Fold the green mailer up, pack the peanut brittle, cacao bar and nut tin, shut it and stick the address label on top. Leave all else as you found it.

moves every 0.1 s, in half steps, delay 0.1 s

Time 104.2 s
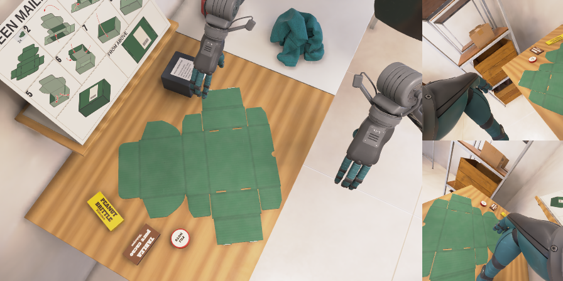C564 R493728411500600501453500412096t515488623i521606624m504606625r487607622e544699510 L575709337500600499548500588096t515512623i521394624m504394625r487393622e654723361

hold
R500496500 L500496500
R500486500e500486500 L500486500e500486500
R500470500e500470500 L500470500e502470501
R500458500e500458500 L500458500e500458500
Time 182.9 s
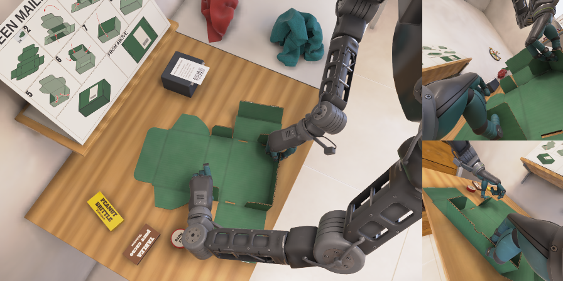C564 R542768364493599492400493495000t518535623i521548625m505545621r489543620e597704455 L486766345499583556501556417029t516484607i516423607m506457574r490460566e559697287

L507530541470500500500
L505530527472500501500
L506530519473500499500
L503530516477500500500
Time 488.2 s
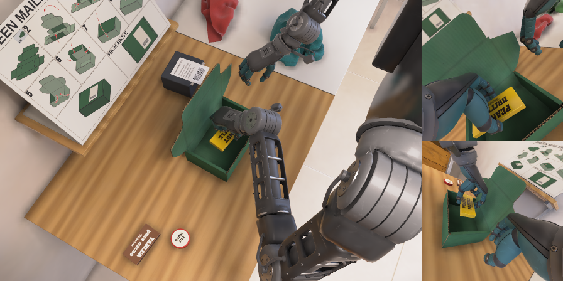C564 R527748421486599497405486474031t515524624i521570625m504570625r487570622e605644478 L502753382491600502578508438045t513491624i524431625m506430625r490457556e531702275

L496552501
L495564502499500497500
L496562505499500497500
L497554503499500497500
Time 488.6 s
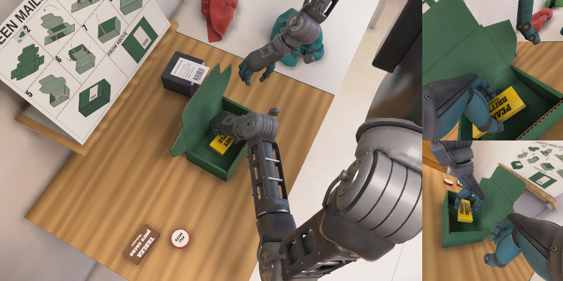C564 R527748421486599497405486474031t515524624i521570625m504570625r487570622e605644478 L501761382493600501578507438045t513491624i524431625m506431625r490457556e532702276

L497546501499500497500
L500536500
L500528500
L501524498
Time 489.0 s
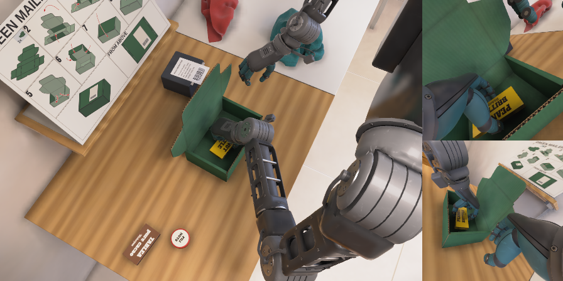C564 R527748421486599497405486474031t515524624i521570625m504570625r487570622e605644478 L501772383495600500578504438045t514491624i524431625m506431625r490457556e533703279

L501524498
L500514500
L499504502
hold
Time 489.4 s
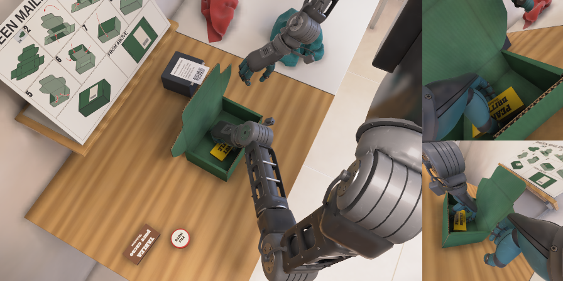C564 R527748421486599497405486474031t515524624i521570625m504570625r487570622e605644478 L501777383495600500578504438045t513492624i524431625m506431625r490457556e533703281

hold
Lt501493500i500502500m500503499
L501504498t500499500i500499500m500501500
Lt500502500i500498500m500498500
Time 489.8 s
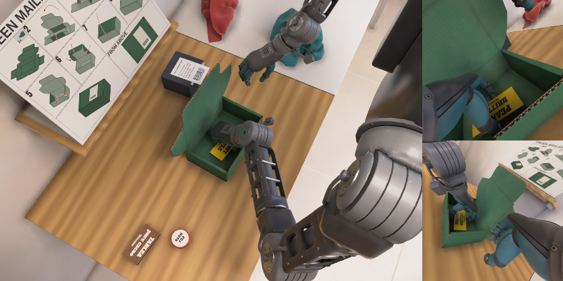C564 R527748421486599497405486474031t515524624i521570625m504570625r487570622e605644478 L501777383495600500578504438046t513492624i524431625m506431625r490457556e533703281

Lt500504500i500496500m500496500
Lt501510500i500484500m500483500r500501502
Lt502514500i500481500m500479500r500502506
Lt503514499m500484499r500502508
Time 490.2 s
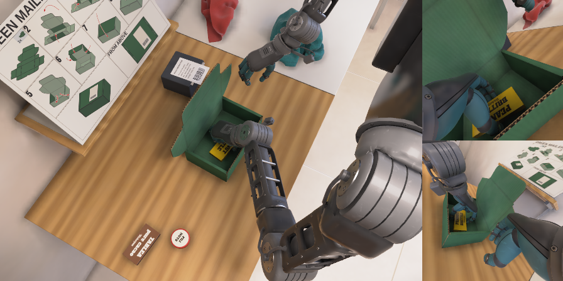C564 R527748421486599497405486474031t515524624i521570625m504570625r487570622e605644478 L501777383495600500578504438054t513494624i524425626m506425626r490457556e533703281

Lt503510499m500494499r500502506
Lr500501504
Lt502502500r500500503
L501484498t501499500r500500502
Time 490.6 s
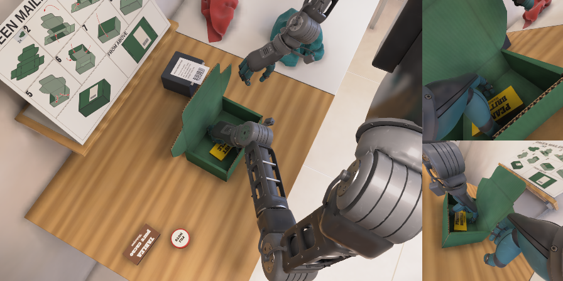C564 R527748421486599497405486474031t515524624i521570625m504570625r487570622e605644478 L501777383495600500578504438083t515508623i524410626m506410625r490460564e533703281

L503452499501500503500t501498501
L503428499503500503500t500494501
L503422499503500503500t499491501
L501422492502500505500t499490500
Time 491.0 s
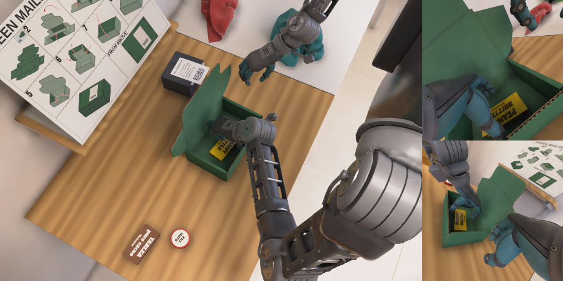C564 R527748421486599497405486474031t515524624i521570625m504570625r487570622e605644478 L501766383493600501578506438080t516505624i524410626m506410625r490460566e533703278

L498422482504500508500
L491434459508500509500
L483452431510500514500
L476472409511500517500
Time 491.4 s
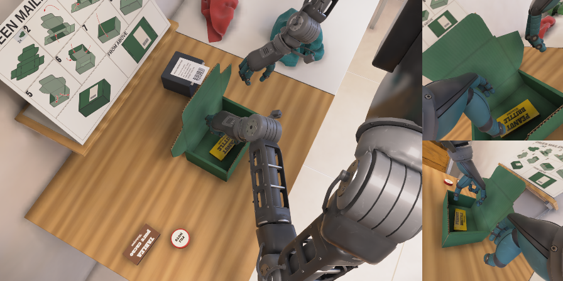C564 R527748421486599497405486474031t515524624i521570625m504570625r487570622e605644478 L500751377487599506578514438071t515496624i524410626m506410625r490460566e531700269

L471486399513500517500
L467494398513500517500e510444398
L463496399512500515500e509438406
L460498402509500511500
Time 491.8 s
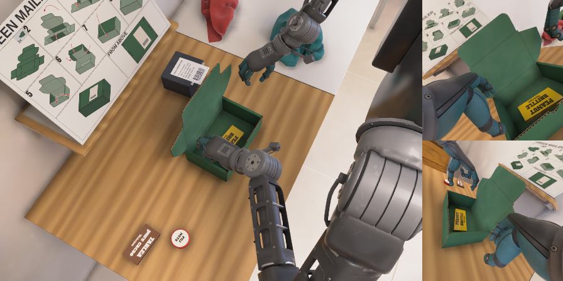C564 R527748421486599496405486474031t515524624i521570625m504570625r487570622e605644478 L493748356475596515575529440071t515496624i524410626m506410625r490460566e531690247

L453500404507500511500
L450502405506500508500
L450502405506500508500
L462502426
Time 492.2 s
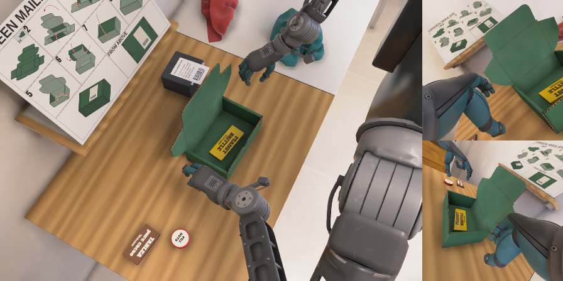C564 R527748421486599497405486474031t515524624i521570625m504570625r487570622e605644478 L483747338469593520573536442071t515496624i524410626m506410625r490460566e530675231

L483502464503500503500
hold
hold
hold
